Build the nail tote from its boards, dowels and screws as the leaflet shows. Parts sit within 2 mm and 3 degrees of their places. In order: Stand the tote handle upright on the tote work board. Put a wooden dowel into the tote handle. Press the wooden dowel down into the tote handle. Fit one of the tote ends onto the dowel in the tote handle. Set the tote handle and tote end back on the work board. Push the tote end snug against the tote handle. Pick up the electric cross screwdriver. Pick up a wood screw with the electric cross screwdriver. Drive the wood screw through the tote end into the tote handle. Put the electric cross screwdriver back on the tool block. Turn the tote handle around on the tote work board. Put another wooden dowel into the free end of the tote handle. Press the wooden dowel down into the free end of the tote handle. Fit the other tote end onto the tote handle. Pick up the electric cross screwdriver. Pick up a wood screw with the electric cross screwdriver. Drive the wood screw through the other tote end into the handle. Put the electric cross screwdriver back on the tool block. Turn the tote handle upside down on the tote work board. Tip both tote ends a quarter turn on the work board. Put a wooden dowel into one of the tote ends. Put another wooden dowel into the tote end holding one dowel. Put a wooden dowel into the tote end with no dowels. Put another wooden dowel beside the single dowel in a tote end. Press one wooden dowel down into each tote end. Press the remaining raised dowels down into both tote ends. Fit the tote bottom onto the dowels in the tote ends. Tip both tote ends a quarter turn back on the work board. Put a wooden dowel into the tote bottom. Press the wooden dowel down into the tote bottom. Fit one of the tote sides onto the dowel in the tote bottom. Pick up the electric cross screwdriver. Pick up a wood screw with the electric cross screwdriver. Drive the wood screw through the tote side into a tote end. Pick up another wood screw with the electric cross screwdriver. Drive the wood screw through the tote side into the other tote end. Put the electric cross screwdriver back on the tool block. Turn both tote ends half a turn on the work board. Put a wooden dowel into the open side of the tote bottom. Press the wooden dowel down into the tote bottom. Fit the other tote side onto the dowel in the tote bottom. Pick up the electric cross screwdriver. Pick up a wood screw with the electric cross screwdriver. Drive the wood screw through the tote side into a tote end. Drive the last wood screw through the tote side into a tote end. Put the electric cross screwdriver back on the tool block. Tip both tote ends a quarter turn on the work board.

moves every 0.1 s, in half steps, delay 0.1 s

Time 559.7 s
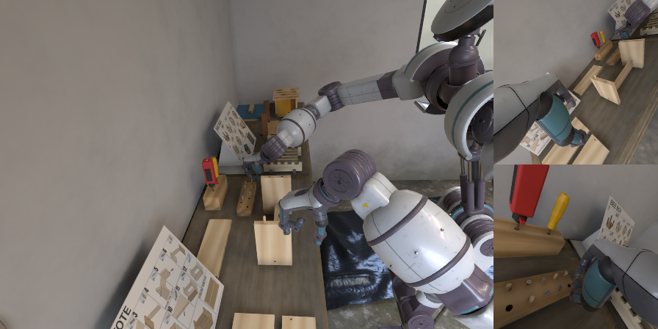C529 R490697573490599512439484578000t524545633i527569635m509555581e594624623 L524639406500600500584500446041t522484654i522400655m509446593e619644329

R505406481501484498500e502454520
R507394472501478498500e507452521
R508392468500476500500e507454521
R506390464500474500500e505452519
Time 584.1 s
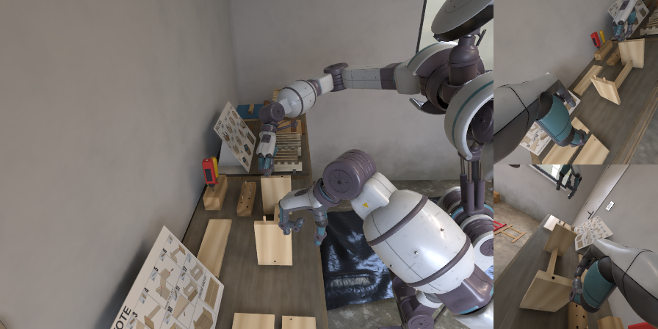C529 R508665526494599485463484408000t524544632i527569635m509555581e601605634 L524639406500600500584500446041t522484654i522400655m509446593e619644329

Rt500498500i500501500
Ri500502500
Rt500494500i499506500m500500501
Ri499508499m500499505
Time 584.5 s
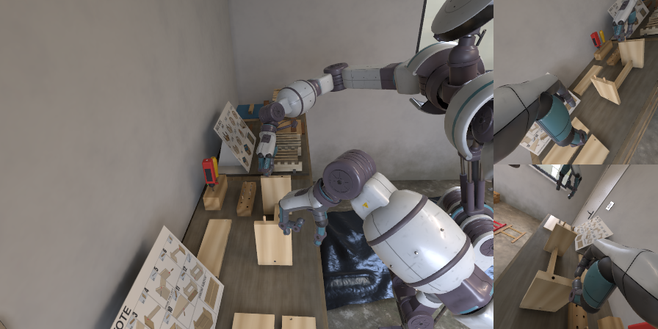C529 R508665526494599485463484408000t524542633i527570636m509555581e601605634 L524639406500600500584500446041t522484654i522400655m509446593e619644329

Rt500496501i499506500m500500507
Rt500500501m500500508
R500496500m500500506
R500486500m500500504
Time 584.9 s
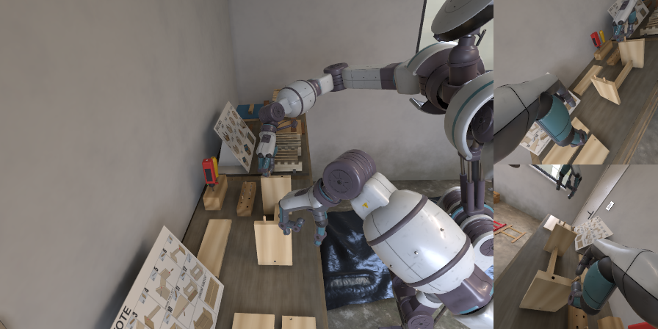C529 R508665526494599485463484408008t524538633i526577635m509554588e601605634 L524639406500600500584500446041t522484654i522400655m509446593e619644329

R497472503500502500500
R494458511m500500502
R486460524500506500500
R475472544500512500500
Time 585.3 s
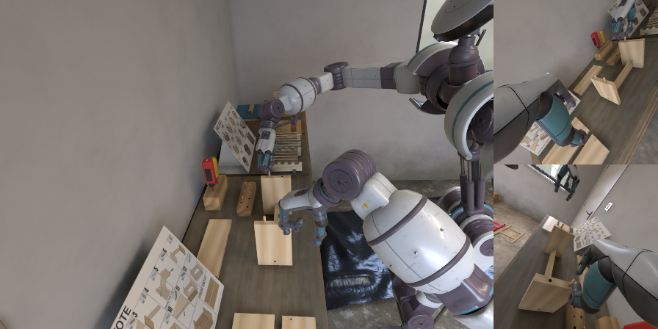C529 R507661526493599485463484409007t524539633i526577636m509554592e601603634 L524639406500600500584500446041t522484654i522400655m509446593e619644329

R464500561500518500500
R457528573500522500500e520498511
R453552578500526500500
R454562576500526500500
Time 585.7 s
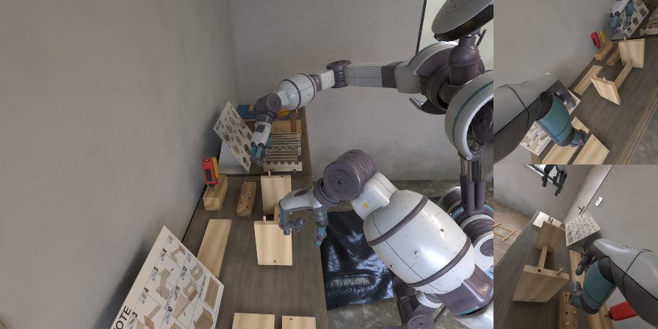C529 R501659537492599486453484413007t524539633i526577636m509554593e605602636 L524640406500600500584500446041t522484654i522400655m509446593e619644329

R457570576500526500500
R457570576500524500500
R454568576502524501500
R455570575502526501500e501516498
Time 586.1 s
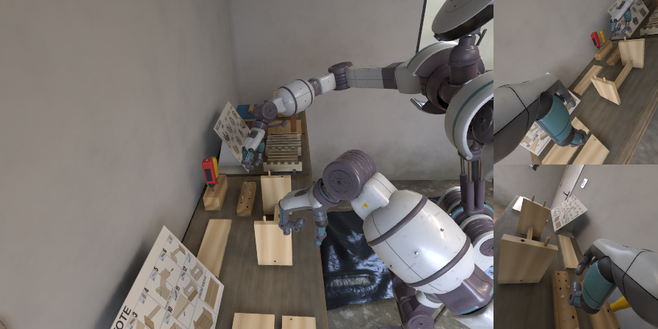C529 R492672553490599487438484423007t524539633i526577636m509554593e608605637 L524640406500600500584500446041t522484654i522400655m509446593e619644329

R458570571502526501500e500514497
R460570568502524501500e497518495
R465566556502518501500e495522491
R476564540502514501500e493524489
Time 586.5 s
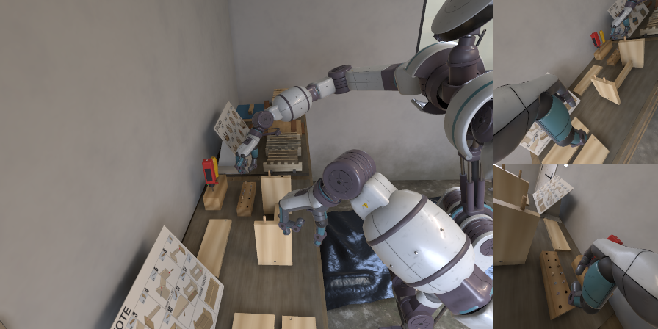C529 R483686568489599489426484435007t524539633i526577636m509554593e607609636 L524639406500600500584500446041t522484654i522400655m509446593e619644329

R487552520e495520493
R494536508e497514495
R499522502
hold
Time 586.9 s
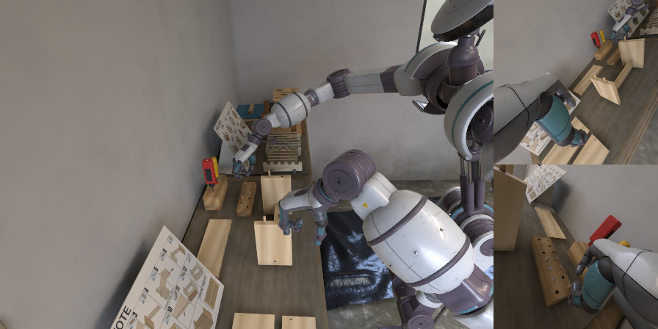C529 R480697573488599490422484439007t524539633i526577636m509554593e606614635 L524640406500600500584500446041t522484654i522400655m509446593e619644329

R501504498
hold
hold
hold
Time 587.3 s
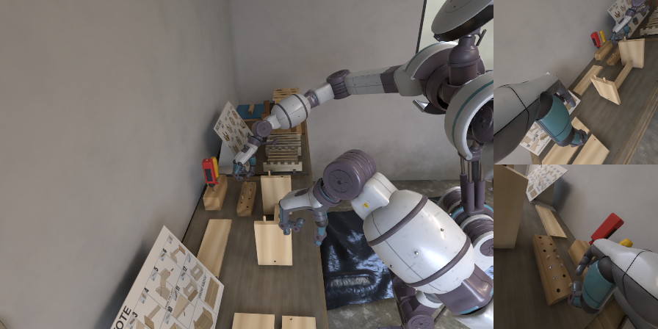C529 R480698573487599490422484439007t524539633i526577636m509554593e606614634 L524639406500600500584500446041t522484654i522400655m509446593e619644329

hold
R503506500
R503512500
R503520500
R502520501
R502522501
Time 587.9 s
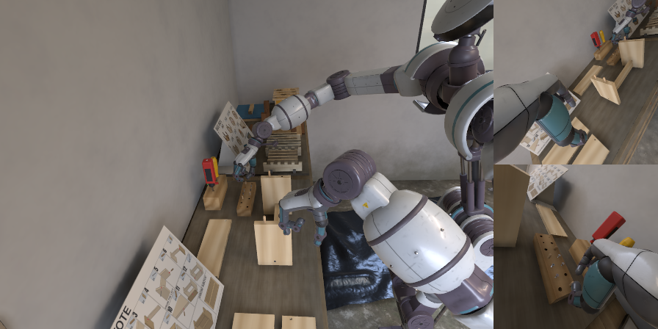C529 R480700573487599490422484439007t524539633i526577636m509554593e606615634 L524639406500600500584500446041t522484654i522400655m509446593e619644329

R500520500
R500516500
R500510500
hold
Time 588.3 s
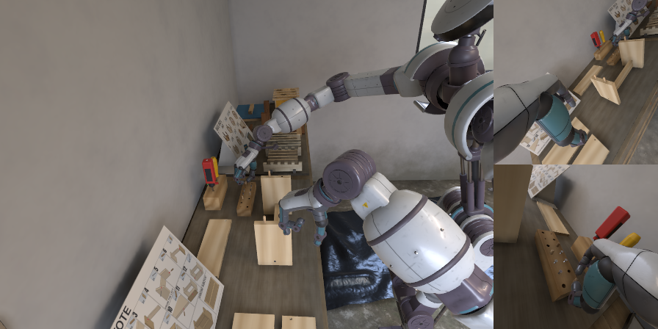C529 R480704573487599490422484439007t524539633i526577636m509554593e606617633 L524639406500600500584500446041t522484654i522400655m509446593e619644329

R500502500
hold
hold
R500502500
hold
R500504500
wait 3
Rt500503500i500496500
Rt500504500i501495500
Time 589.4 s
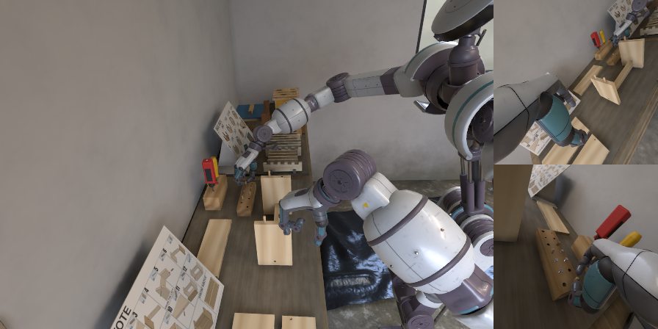C529 R480704573487599490422484439006t524539633i526577636m509554593e606617633 L524640406500600500584500446041t522484654i522400655m509446593e619644329

Ri501495500
Rt500503501i501495500
Rt500502501i500495500
Rt500503501i500495500
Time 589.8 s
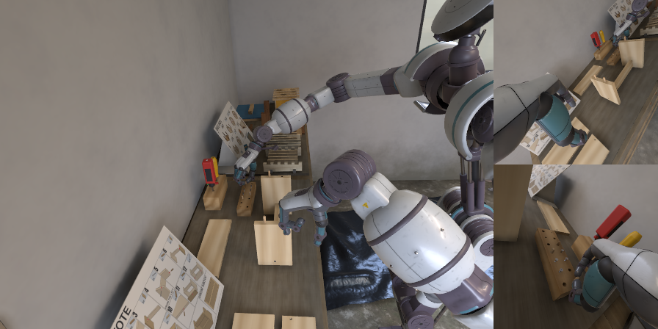C529 R480704573487599490422484439000t524543633i527571636m509554593e606618633 L524639406500600500584500446041t522484654i522400655m509446593e619644329

Rt500503500i500495500
R498504499t500500499i500499499m500500499
Rt501502498i501497497m500500496
hold
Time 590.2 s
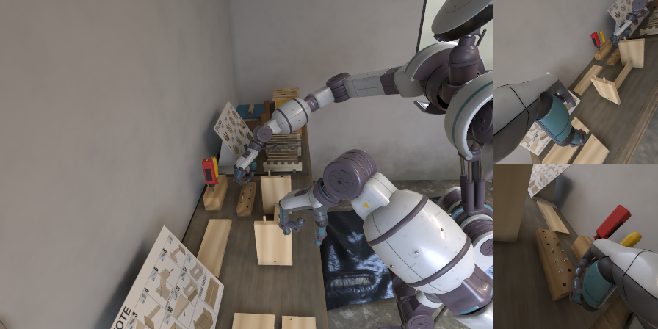C529 R480704573487599490422484439000t524544633i527569636m509554593e606618633 L524639406500600500584500446041t522484654i522400655m509446593e619644329

Rt501504499i501496498m500500496
R500502500m500500496
Ri500497499m500500496
Rm500500496
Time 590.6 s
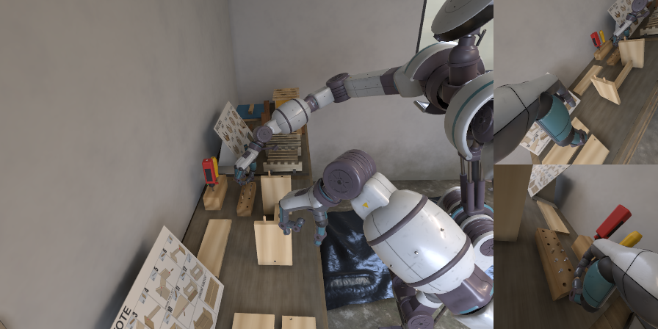C529 R480705573487599490422484439000t524544633i528568635m509554587e605618633 L524639406500600500584500446041t522484654i522400655m509446593e619644329

Rm500500496
hold
Rm500501497
hold
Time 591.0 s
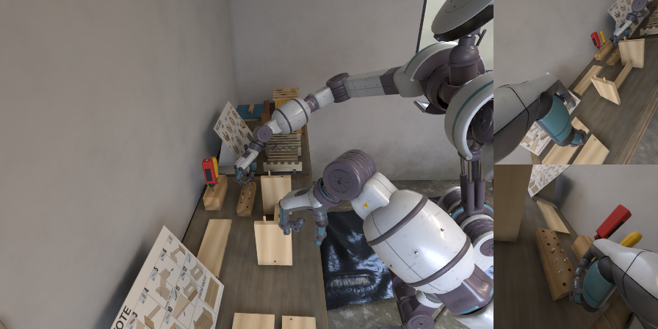C529 R480705573487599490422484439000t524545633i527568635m509554583e606618633 L524639406500600500584500446041t522484654i522400655m509446593e619644329

hold
hold
hold
hold
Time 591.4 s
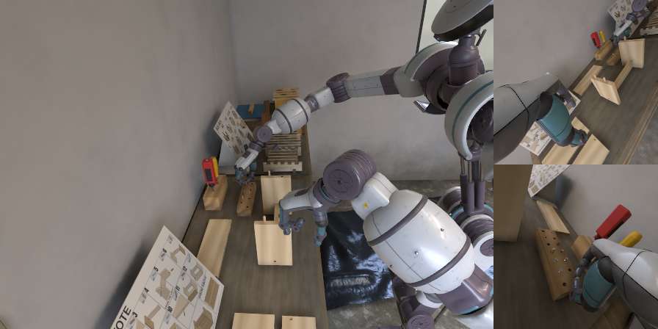C529 R480705573487599490422484439000t524545633i527568635m509555581e606618633 L524639406500600500584500446041t522484654i522400655m509446593e619644329

hold
hold
R500498500
R500494500
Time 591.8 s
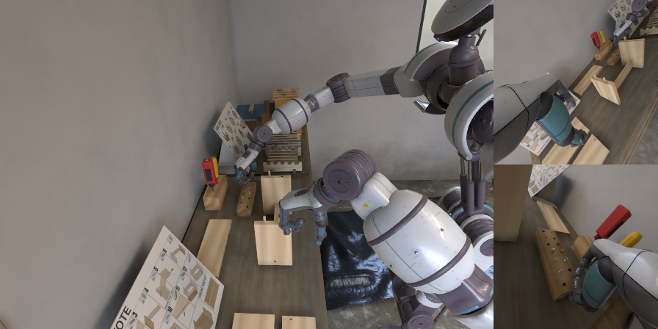C529 R480705573487599490422484439000t524545633i527568635m509555581e606618633 L524639406500600500584500446041t522484654i522400655m509446593e619644329

R500488500
R500480500
R500472500
R500464500
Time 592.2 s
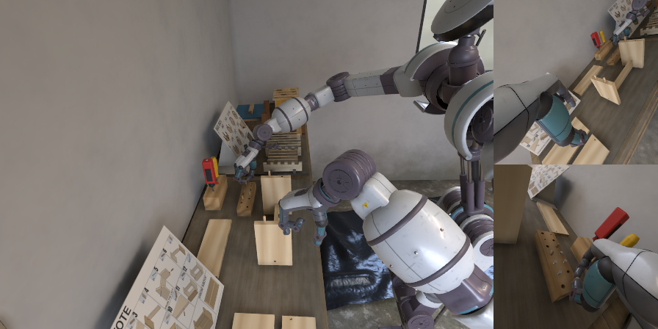C529 R480702573487599490422484439000t524545633i527568635m509555581e606617634 L524639406500600500584500446041t522484654i522400655m509446593e619644329

R504454495
R511444486500496500500
R526436467500490500500e512468514
R537428450500484500500e512468514
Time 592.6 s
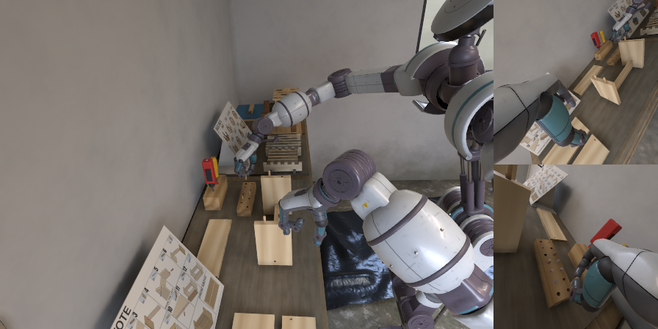C529 R482692572487599490423484438000t524545633i527568635m509555581e607613635 L524639406500600500584500446041t522484654i522400655m509446593e619644329

R547426435498478499500e510470513
R552428429498476499500
R556428427498476499500
R555424426498476499500
